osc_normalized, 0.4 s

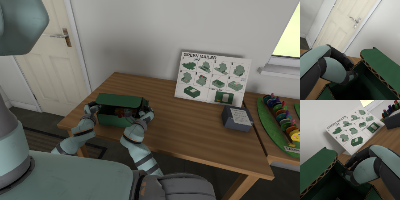R 565 -106 869, 89 43 -15, 43 -90 1, 0, tips 15 34 103, 19 46 104, 3 47 104. L 567 112 870, 90 -41 -14, -42 -91 -1, 0, tips 14 -35 103, 17 -46 104, 3 -47 104. Base. Camera 10 -191 1323, 81 8 -58, 12 -99 3

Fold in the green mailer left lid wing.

[0.000, 0.000, 0.000, 0.000, 0.000, 0.000, 1.00, 0.000, 0.000, 0.000, 0.000, 0.000, 0.000, 0.000, 0.000, 0.000, 0.000, 0.000, 0.000, 0.000, 0.000, 0.000, 0.92, -0.002, 0.136, 0.054, 0.006, -0.086, 0.027, -0.004, -0.044, 0.013, 0.000, 0.000, 0.000]
